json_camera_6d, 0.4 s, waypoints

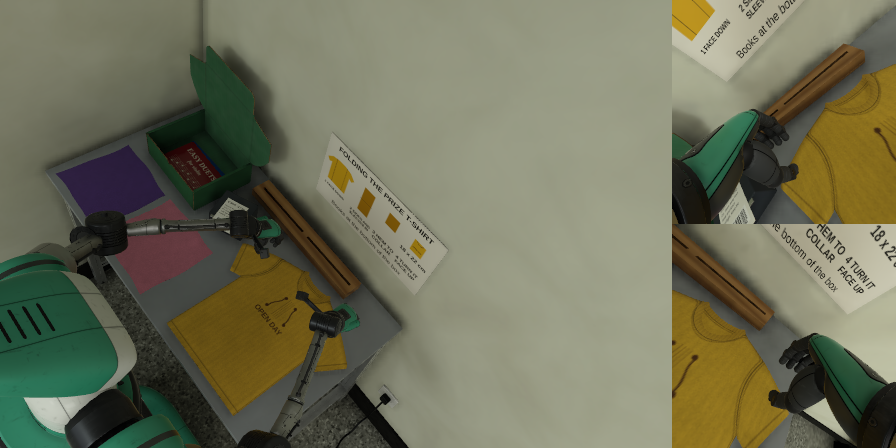R -3 292 1543, -20 54 81, 70 -50 51, 44, tips 15 16 124, 21 75 125, 4 75 125, -12 75 122, -28 91 109. L -211 70 1643, -21 53 82, -77 43 -47, 39, tips 15 -20 124, 21 -74 125, 4 -74 125, -12 -74 121, -27 -77 109. Base. Camera 1534, 19 -53 -82
{"right": {"position": [-0.003, 0.292, 1.543], "rotation": [-0.687, -0.671, 0.280, 0.698, -0.503, 0.509], "gripper": 0.044, "thumb": [0.015, 0.016, 0.124], "index": [0.021, 0.075, 0.125], "middle": [0.004, 0.075, 0.125], "ring": [-0.012, 0.075, 0.122], "little": [-0.028, 0.091, 0.109]}, "left": {"position": [-0.211, 0.070, 1.643], "rotation": [0.603, 0.730, -0.321, -0.770, 0.430, -0.471], "gripper": 0.039, "thumb": [0.015, -0.020, 0.124], "index": [0.021, -0.074, 0.125], "middle": [0.004, -0.074, 0.125], "ring": [-0.012, -0.074, 0.121], "little": [-0.027, -0.077, 0.109]}, "base": [0.000, 0.000, 0.000]}

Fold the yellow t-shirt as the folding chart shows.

{"right": {"position": [-0.008, 0.292, 1.589], "rotation": [-0.694, -0.670, 0.266, 0.693, -0.520, 0.500], "gripper": 0.030, "thumb": [0.015, 0.024, 0.123], "index": [0.021, 0.070, 0.125], "middle": [0.004, 0.072, 0.125], "ring": [-0.012, 0.074, 0.122], "little": [-0.028, 0.088, 0.109]}, "left": {"position": [-0.193, 0.097, 1.679], "rotation": [0.621, 0.720, -0.311, -0.758, 0.450, -0.472], "gripper": 0.040, "thumb": [0.015, -0.019, 0.124], "index": [0.021, -0.073, 0.125], "middle": [0.004, -0.074, 0.125], "ring": [-0.013, -0.076, 0.121], "little": [-0.027, -0.077, 0.109]}, "base": [0.000, 0.000, 0.001]}
